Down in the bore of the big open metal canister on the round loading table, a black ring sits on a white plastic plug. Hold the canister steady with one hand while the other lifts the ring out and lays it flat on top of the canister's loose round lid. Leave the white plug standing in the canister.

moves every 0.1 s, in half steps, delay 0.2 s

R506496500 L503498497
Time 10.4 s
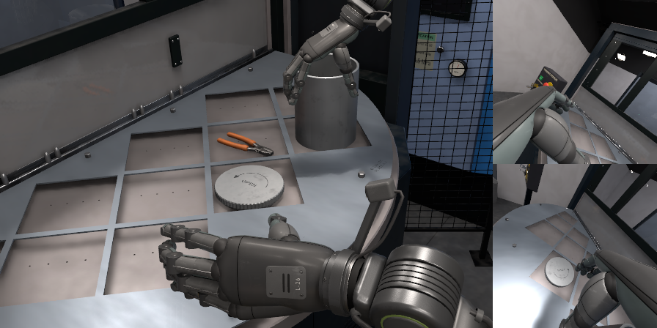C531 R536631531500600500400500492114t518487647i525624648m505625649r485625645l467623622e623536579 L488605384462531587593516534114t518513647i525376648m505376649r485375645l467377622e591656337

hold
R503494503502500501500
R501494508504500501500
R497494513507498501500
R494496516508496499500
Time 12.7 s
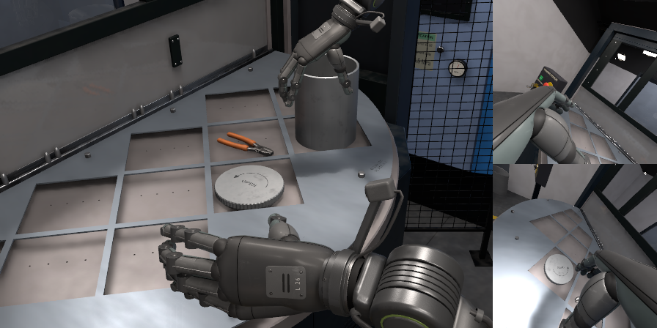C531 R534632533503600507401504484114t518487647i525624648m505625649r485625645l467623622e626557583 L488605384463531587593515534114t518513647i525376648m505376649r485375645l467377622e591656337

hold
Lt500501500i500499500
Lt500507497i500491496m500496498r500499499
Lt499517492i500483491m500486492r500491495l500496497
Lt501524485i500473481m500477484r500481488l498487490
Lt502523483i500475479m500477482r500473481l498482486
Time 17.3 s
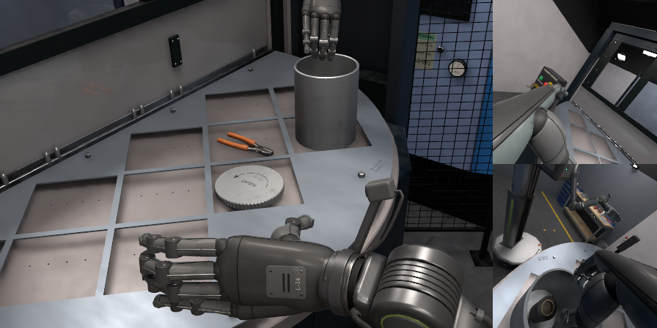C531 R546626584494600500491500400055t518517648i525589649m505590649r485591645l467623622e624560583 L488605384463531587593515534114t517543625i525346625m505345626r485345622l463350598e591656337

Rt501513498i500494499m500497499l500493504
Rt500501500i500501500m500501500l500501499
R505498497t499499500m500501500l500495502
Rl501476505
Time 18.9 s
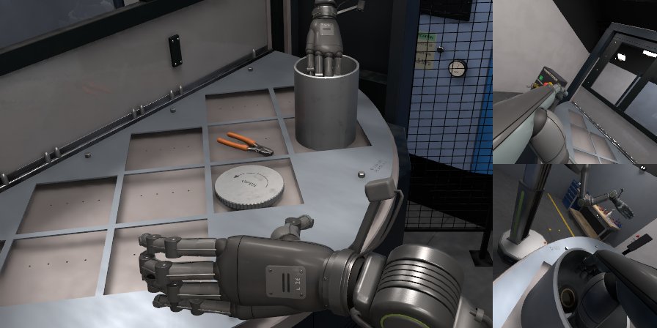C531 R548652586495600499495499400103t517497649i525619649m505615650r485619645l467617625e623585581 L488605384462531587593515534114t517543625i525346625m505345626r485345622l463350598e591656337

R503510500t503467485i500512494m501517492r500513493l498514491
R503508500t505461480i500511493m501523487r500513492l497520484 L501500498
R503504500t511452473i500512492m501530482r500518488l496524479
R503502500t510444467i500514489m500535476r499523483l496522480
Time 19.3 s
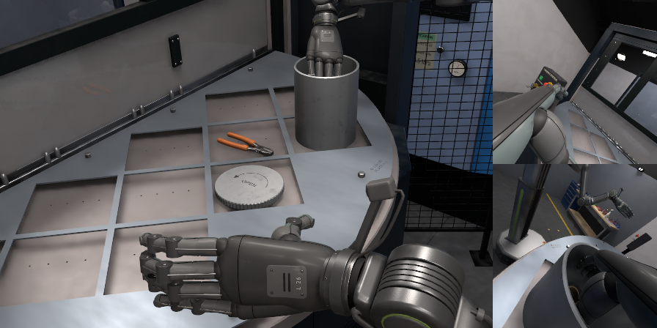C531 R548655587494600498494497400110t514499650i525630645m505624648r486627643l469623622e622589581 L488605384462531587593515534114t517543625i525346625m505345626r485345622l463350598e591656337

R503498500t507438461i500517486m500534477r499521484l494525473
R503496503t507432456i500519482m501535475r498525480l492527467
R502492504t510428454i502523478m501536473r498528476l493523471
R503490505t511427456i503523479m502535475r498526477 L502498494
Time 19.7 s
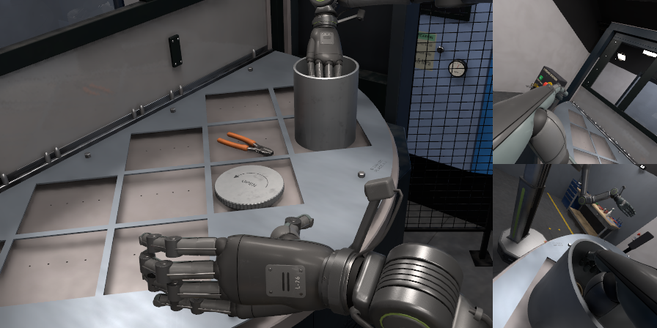C531 R548657588495600499494499400109t509510650i524640635m504633637r487638632l469634615e622589580 L488605384462531587593515534114t517543625i525346625m505345626r485345622l463350598e591656337

R502490507t513422453i505521482m502532478r498523479
R502490510t514419451m502531479r497522481l494515478
R504490511t521417451i506518486m503531480r497521482l494514479
R504490514t522415448i507518487m503530480l494514479 L504498498
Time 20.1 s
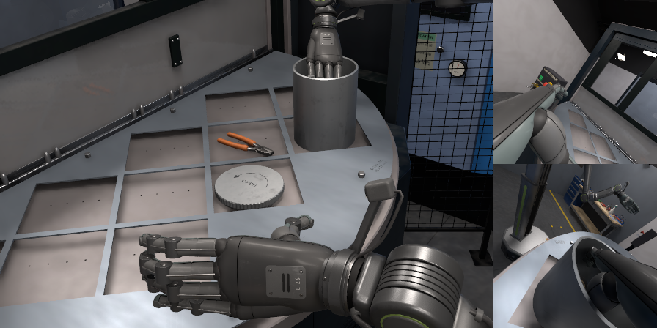C531 R548658590495600503494503400109t507520650i521650624m504644627r486651622l467643606e622589580 L488605384462531587593515534114t517543625i525346625m505345626r485345622l463350598e591656337

R507492514t523414448i508518488m503530480r496519483
R507492514t524413447i508517488m503530480r496517485
Rt520412448i509516489m503529479r495517486l494514477
R508494507t524411447m503528479l494514477 L504496498
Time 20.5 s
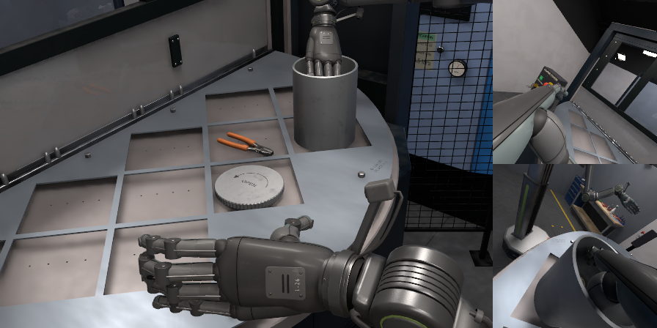C531 R548657592494600503496503400109t511525650i522654622m504650626r487655619l466645604e621589580 L488605383462531587593515534114t517543625i525346625m505345626r485345622l463350598e591656337

Rt522410448i510514490r494516487l494514476
Rt518410449i510513491m503527479r494516488l494514477
R509494502t522409447i511512491r493515489
Rt522409448i511511491l493514477
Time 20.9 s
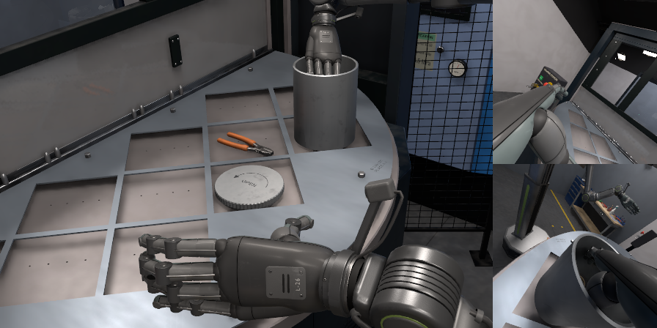C531 R548657593494600503496503400110t514528650i522657623m504654627r487656619l466646603e620590580 L488605383463531587593515534114t517543625i525346625m505345626r485345622l463350598e591656337

Rt518409449r492515489l494514478 L504498498
Rt517409448i511510491r491515490l493514477
Rt521409447i511509492r490514490
Rt518409448l493515476
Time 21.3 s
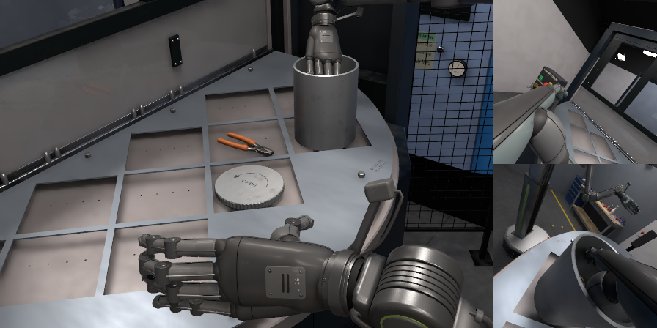C531 R548657593494600503496503400111t515528650i524657624m505655627r488657620l466645602e620590580 L488605383463531587593515534114t517543625i525346625m505345626r485345622l463350598e591656337

Rt521409448i511508493r489514489
Rt518409448m502525478r488513490l493515475
Rt521409447i512507493
R508488499t518409448i512506494r487513490l493515474
R510480495t521409447r487512490
R509466492t518410448i510506495r486512490l492516472
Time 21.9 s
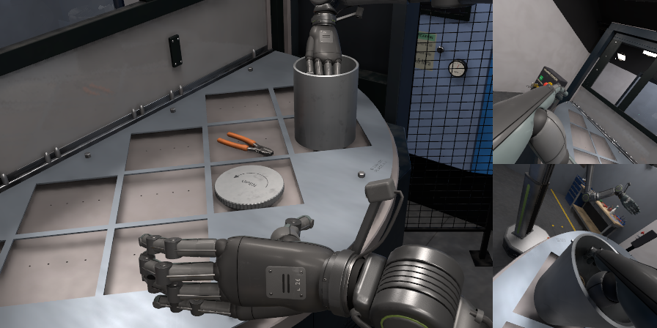C531 R548657593494600503496503400111t515528650i524657623m505655627r488657621l466645603e620590580 L488605383463531587593515534114t517543625i525346625m505345626r485345622l463350598e591656337

R508450488t520410448l492516470
R506438484t516410448i507507495r486512490
R504428480t518410447r486512490l493516471
R504434480t518410447i506506495 L505498491
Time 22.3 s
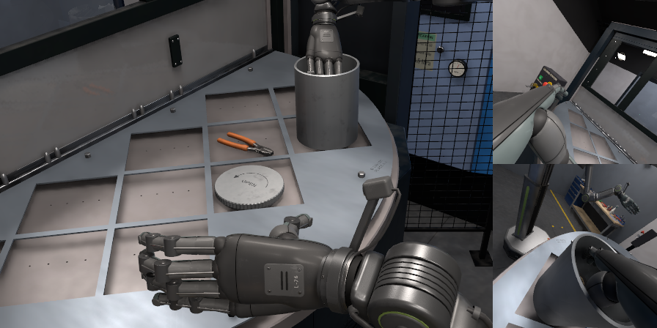C531 R549656593496600503495503400110t518527650i528655624m505655627r487656622l465645603e621588581 L488605385463532587593515534114t517543625i525346625m505345626r485345622l463350598e591657337

R505446483t516410448i505506496m501524479
R504460490i504506496r486512489l492516471
Rt518410447r485511489l492517470 L504498498
R504478495t515410448i503506496
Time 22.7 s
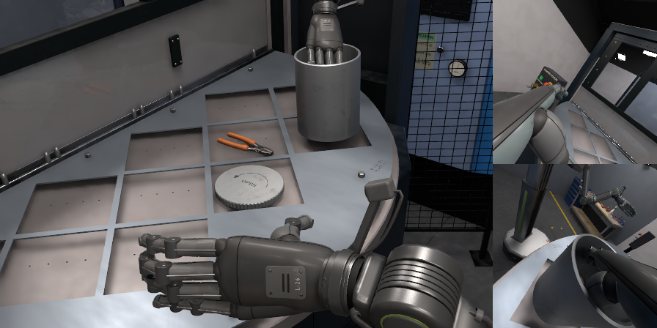C531 R549648591496600503495503400110t518527650i528655624m505655627r486656622l465645604e623582582 L488605384462531587593515534114t517543625i525346625m505345626r485345622l463350598e591656337

Rt516410448l492517471
Rt518410447i502506496
Rt515410448
Rt515410448i501505496r488513489
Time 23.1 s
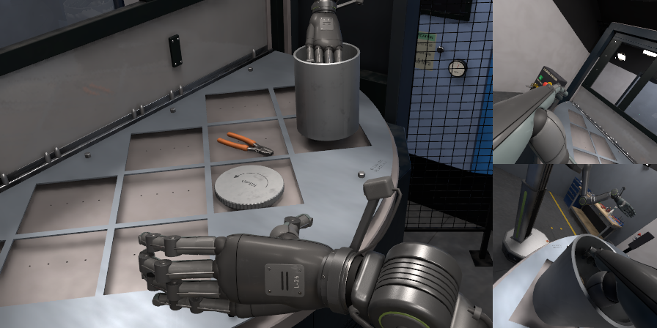C531 R548648591496600502495502400110t518527650i528655625m505654627r484654622l465645603e623581582 L488605384463531587593515534114t517543625i525346625m505345626r485345622l463350598e591656337

Rt517410447l492516473
Rt515410448i500505496l492516474
Rr489514489
Rt517410447i499505496l492517474
Rt515410448l492516475
Ri499504497r490515489l492515476
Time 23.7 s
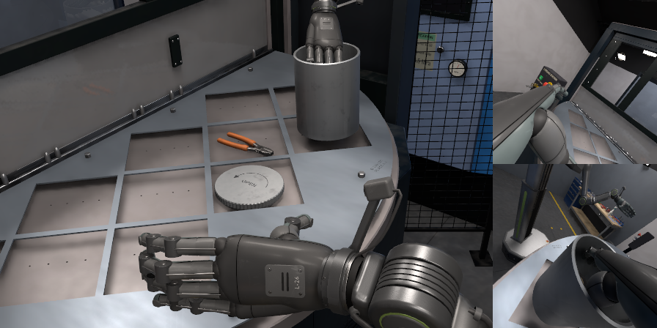C531 R548648591496600502495502400110t519527650i527655625m505654627r484654622l465644602e623581582 L488605384463531587593515534114t517543625i525346625m505345626r485345622l463350598e591656337

Rt517410447r490515488l492515477
Rt515410448i499503498r491515488
Rr491515487l492515475
Rm501525479r491516487
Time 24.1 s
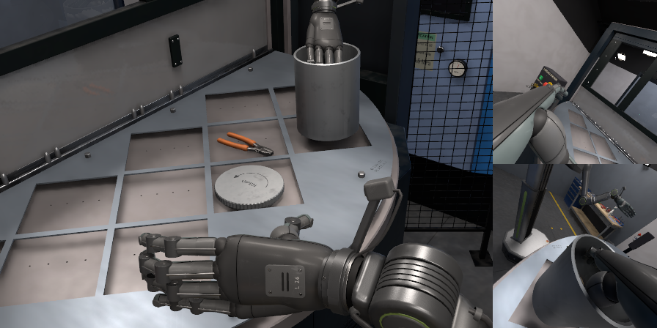C531 R548648591496600502495502400110t519527650i526656625m505654627r483654623l465644604e623581582 L488605384463531587593515534114t517543625i525346625m505345626r485345622l463350598e591656337

Ri500502498r492516487l492516475
R502478486r492516486l492516475
R494476473r493517486l492516476
R486474456496502502500i500501499m500525479l492515477
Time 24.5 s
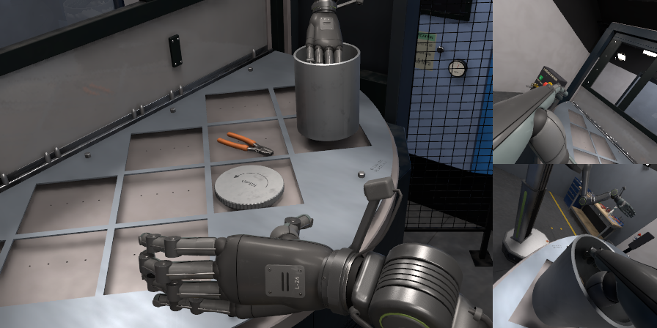C531 R548648591496600502495502400110t519527650i525656624m505654627r483654623l465644602e623581582 L488605384463531587593515534114t517543625i525346625m505345626r485345622l463350598e591656337

R478472440r493517485
R470468423495504503500i501501499r494517485
R463466409495504503500r494518485
R454466392492506503500i501500500r494518484l491515476
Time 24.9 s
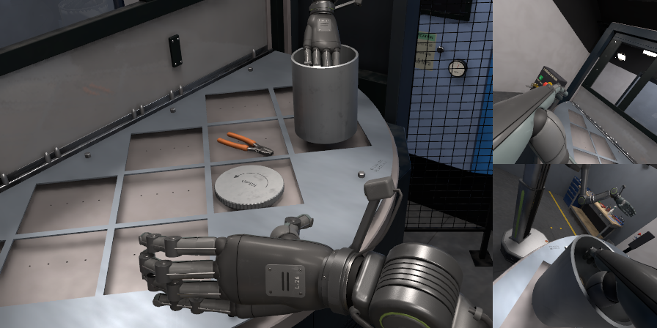C531 R546647586496600503494503400111t519527650i525656624m505654627r483654623l465644604e623581582 L488605384463531587593515534114t517543625i525346625m505345626r485345622l463350598e591656337

R449466380492506503500t517410447r495518484
R444470370492508503500t515410447m499525478
R442472369t515410448r495519483
R442476369492506503500i500500501r496519483l491515478
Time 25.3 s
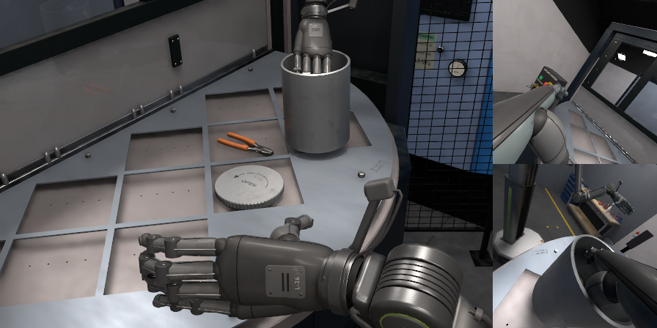C531 R538645570496600504491504400110t519526650i525655624m505654627r483654623l465644603e620583581 L488605384462531587593515534114t517543625i525346625m505345626r485345622l463350598e591656337

R442478369492506503500i500499501l492514479
R444480370490506505500l491514480
R444480373490506505500m499526478r497520482
R445480374490506505500l491514481
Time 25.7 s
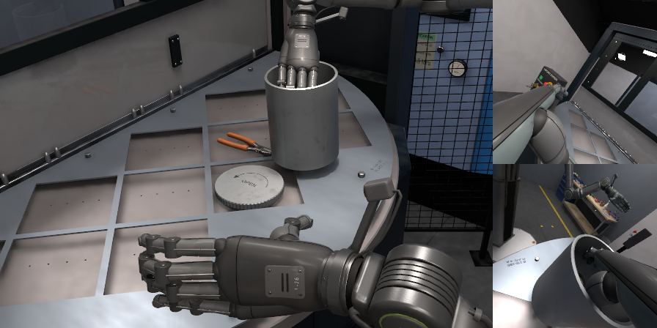C531 R528644550497600504487504401110t520527650i525655625m505653627r484654623l465644603e613594577 L488605384463531587593515534114t517543625i525346625m505345626r485345622l463350598e591657337

R446480377493506505500t514411447m498527478
R449480380493506505500r496521481l491513481
R449480383493506505500
R450478384493506505500l491514480
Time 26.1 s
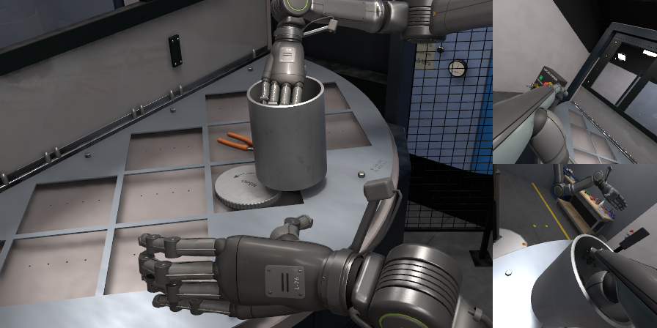C531 R518644530497600504483503401110t521526650i525654625m506653627r485653623l466644605e601608569 L488605384462531587593515534114t517543625i525346625m505345626r485345622l463350598e591657337

R450478387493506505500m498527478r496521481l490515476
R453478390t514411448l490515475 L499502504500504500500
R454480392493504505500m497527478r496522480l491515477 L490508515501508498500
R455480394493504505500 L476520530501516496500
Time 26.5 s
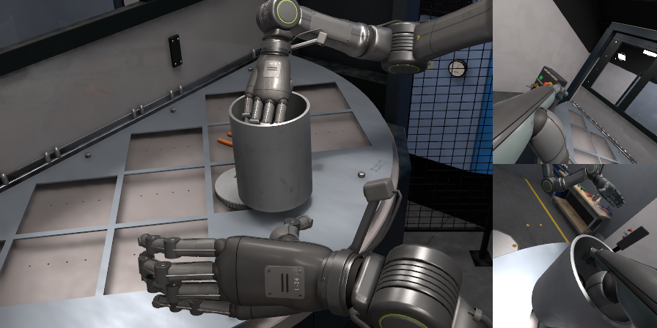C531 R509644512497600504480504402110t519526650i525654625m505653627r485654622l465644604e588619556 L488605384462531587593515534114t517543625i525346625m505345626r485345622l463350598e591657337

R454480395493506505500l491514479 L466532542501522493500
R455480397493506505500l491514480 L462540552502528491500
R457478398 L460546558502530491500
R460478401493504505500l491513481 L460550561504532490500
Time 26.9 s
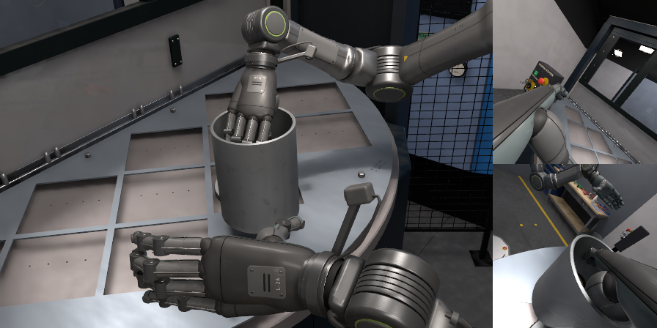C531 R501644495497600504477503403110t519527650i525654625m505654627r485654622l465644603e576628541 L484609388470532590595513527114t517543625i525346625m505345626r485345622l463350598e588655339

R460478403493504505500t514410448r496522479l491513481 L463552560505532491500
R460478406493504505500l491513482 L467554562505532491500
R462480407493504505500m496526478 L470556561507532492500
R463480409493504505500l491512483 L473556564507532492500
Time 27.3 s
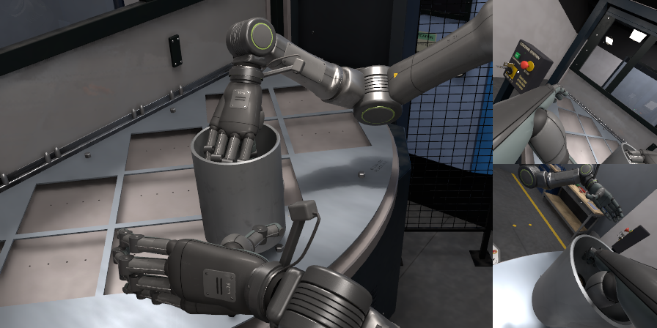C531 R493644479497600504474503404110t519527650i525654625m505654627r485654622l465644603e566632525 L477617399489531594599507510114t517543625i525346625m505345626r485345622l463350598e582651341

R465480410495504506500r496523479 L477558562508532494500
R469492420495504506500t514411447 L480558562509532492500
R475506435r496523478l491512484 L483558562511530494500
R487520457493502505500l491512484 L485554562511530494500
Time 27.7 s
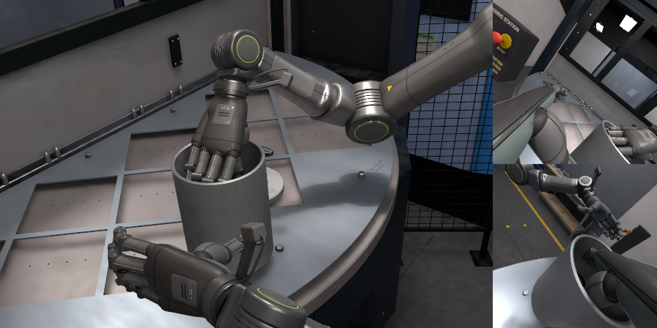C531 R485645463497600504471503404110t520526650i525654625m505654628r486654622l465644603e558634506 L472628411511527596599503488114t517543625i525346625m505345626r485345622l463350598e572643346

R496522478t514411448 L491548561510528495500
R502518491t516411447r495524478l491511485 L496536553508522497500
R505510497l491511486 L500524540505516497500
R506510500t514411448m495526478r495524477l491511487 L501512523
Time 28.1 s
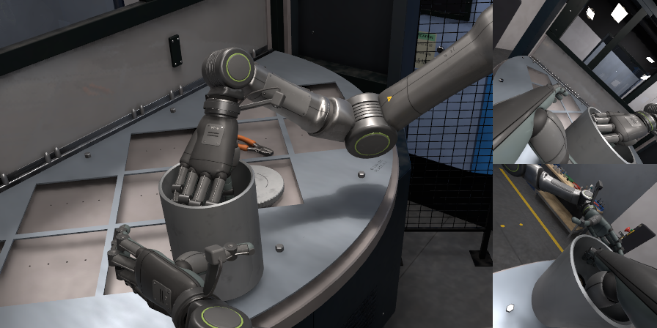C531 R482650456497600504470503405110t520526650i525654625m505654627r486654622l465644603e558636501 L470637420527520594596500473114t517543625i525346625m505345626r485345622l463350598e565636349

L501506508501504498500
Rl490509489
R502508501r494524477
Rl490510487
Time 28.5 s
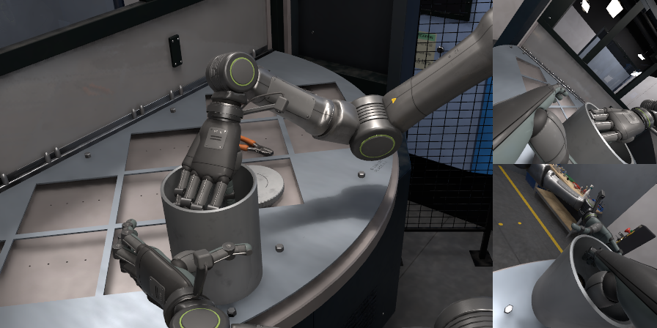C531 R482650455495600504470502405110t520526650i525654625m505654628r486654622l466644604e558637500 L470640426534517592594500466114t517543625i525346625m505345626r485345622l463350598e560630352

hold
Rr493524476
Rt514411448l490510486
hold
Rt515411447m494526478
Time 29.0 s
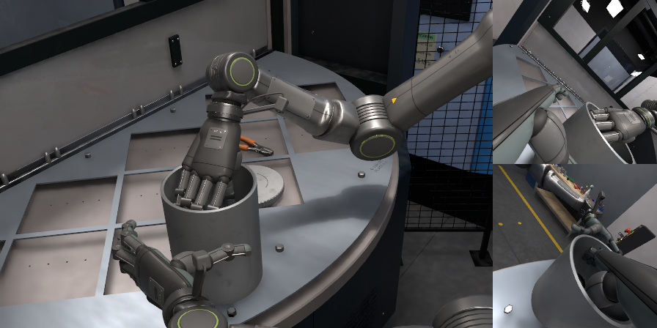C531 R482650455495600504470502405110t520526650i525654625m505654628r486654622l466644605e558637500 L470640426534517592594500465114t517543625i525346625m505345626r485345622l463350598e560629352

Rr492524476l489513480
Rt514411448l489513479
Rt513411448l489514478
Rt514411448l489514477
Rl489515475
Rm494525478l489515474
Rr491524476l489516473
R500506500t505427475i500497503m498507496r497508496l496502498 L503498503
R498502493t500440485i500494506m499497504r498497504l499495505 L508498512
R498496487t498447488i500491508m499493507r499493508l500492508 L513500525
R499496486t498456490i500490509m499495507r498493508l500492507 L521502537
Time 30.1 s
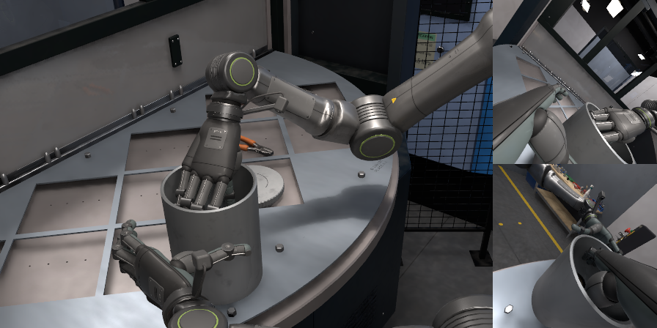C531 R482650455495600504470502405110t520526650i525654626m505652628r486654622l466643606e558637500 L470640426534517592594500466114t517543625i525346625m505345626r485345622l463350598e560629352

R502494486t499465492i500491508m499497506r498494507l500492506 L524504545
R502490486i500492507m499498505r498494506l499492506 L526506549
R502488486t503472495i500492506m499498505r498494505l499492505 L526504552
R502490486t505477497i501491506m500498504r498493505l499492505 L524504548
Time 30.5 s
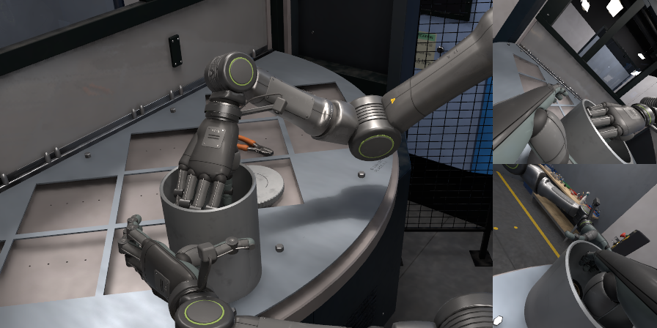C531 R481648451493600497470495405105t515513650i525639638m505632641r487638636l468630618e558637500 L472641431534517592594500466114t517543625i525346625m505345626r485345622l463350598e562632356

R502492489t505484499i501490506m500497504r498493504l499493504 L524502542
R505494491t504492499i500489505m500496502r498492502l500494503 L519502533
R505496494t503499499i500489503m500494501r499491501l500495502 L514500523
Rt502503499i500489501m500492500r500490500l500495502
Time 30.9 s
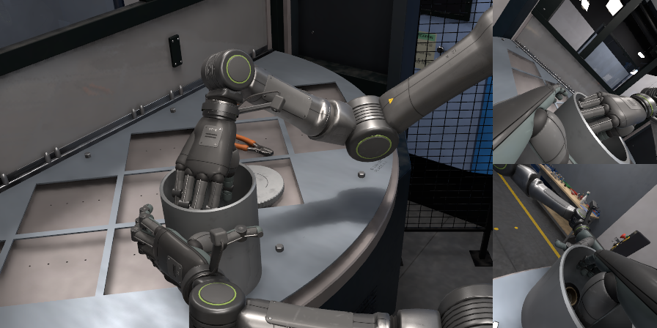C531 R480646449494600499471497404109t515499650i525628647m505623648r486626644l467620624e556636497 L475642440534517592594500465114t517543625i525346625m505345626r485345622l463350598e564634361

R503498497i500491500m500490500r500490500l500501500
Rt501502499i500491499m500489500r500490500l500499501
Ri500491500m500489500r500490500l500496502
Rt500500498i500491500m500495500r500494500l500492503
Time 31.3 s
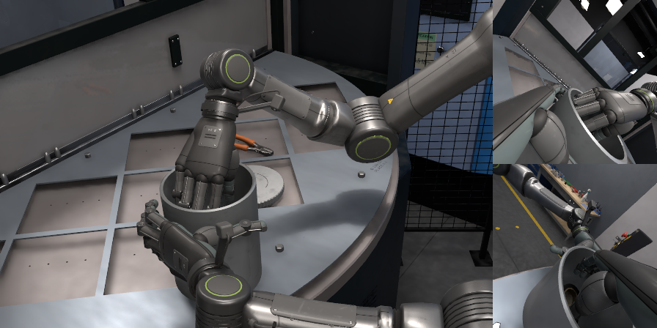C531 R480646449495600501470499405094t517501650i525613650m505613649r485614644l467614627e556635496 L477642443534517592594500466114t517543625i525346625m505345626r485345622l463350598e566634363

Rt500505499i500495500m500495500r500494500l500491503
Rt500503500i500497500l500497501
Rt500504500l500497500 L507496498
Rt500501500i500500499 L508494497
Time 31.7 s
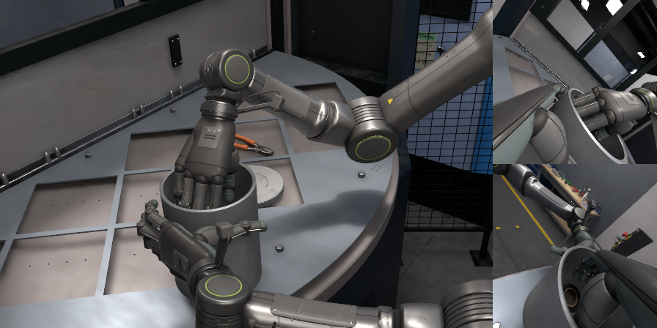C531 R480646449495600501470500405081t518504648i525602649m505603649r485604644l467607630e555635495 L476642443534517592594500466114t517543625i525346625m505345626r485345622l463350598e566634363

R501498498t500513500i500494500m500497499l500498500
Rt500501500i500499500m499500500
Rt500501500i500501500
Ri500503500m500501500
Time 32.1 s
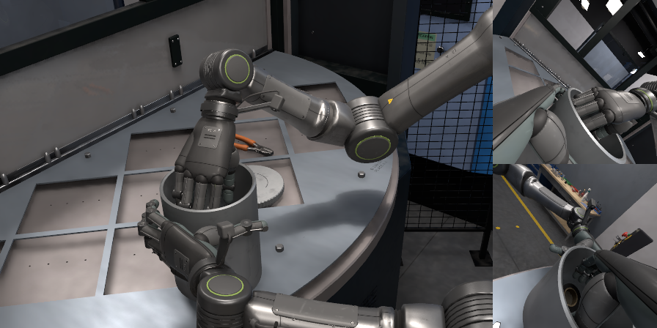C531 R480646449495600501470500405068t518513648i525598649m505599649r485601644l467604630e555635495 L477642443534517592594500466114t517543625i525346625m505345626r485345622l463350598e566635363

hold
hold
Lt501496502i500504503m500503503r500504504l501503504
Lt501494504i500506505m500505505r500506505l502505506
Lt501495505i500505505m500505505r500506505l502505506
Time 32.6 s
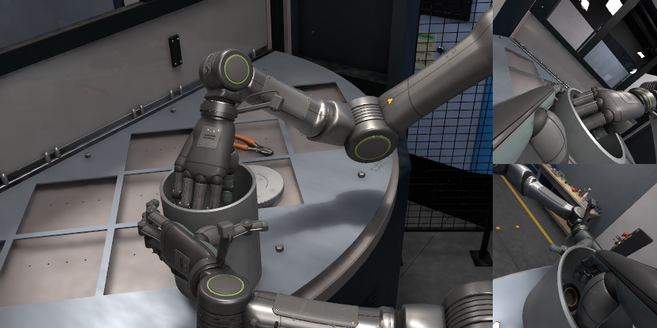C531 R480646449495600501470500405072t518511648i525601649m505600649r485601644l467604630e555635495 L477642443534517592594500466114t517543626i525346625m505345626r485345622l463350598e566635363

Lt500496506i500504504m500505505r500505505l501504505
Lt500501500i500499500m500505505r500504504l501503503
Lt500502497i500499499m500505504r500505504l501504504
Lt500497500i500502501m500501499r500504503l501503503
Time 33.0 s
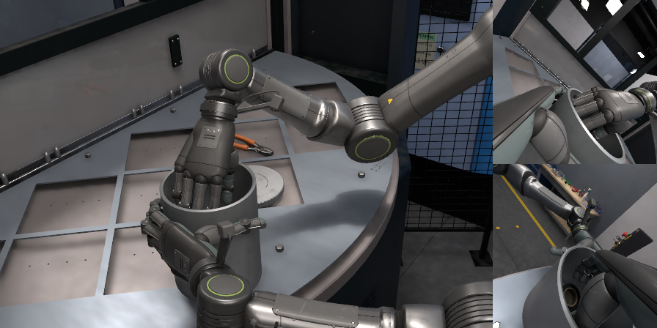C531 R480646449495600501470500405072t518511648i525601649m505600649r485601644l467604630e555635495 L477642443534517593594500466114t518537632i525351631m505351632r485352629l465356605e566635363

Lt500492505i500505503m500502499
Lt500489508i500507504m500503500
Lt500495504i500504502r500502501
Li500504502r500503501
Lt499499500
